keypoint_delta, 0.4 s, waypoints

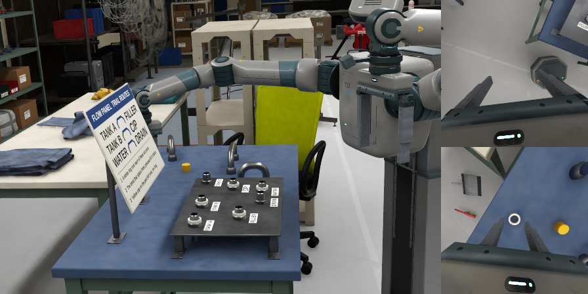R -313 677 2137, 0 100 0, 93 0 36, 58. L 330 375 1220, 0 100 0, -36 0 93, 128. Base. Camera 725, -1 28 96, 100 5 0

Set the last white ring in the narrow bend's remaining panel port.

R499534501 L500500500 B500500500
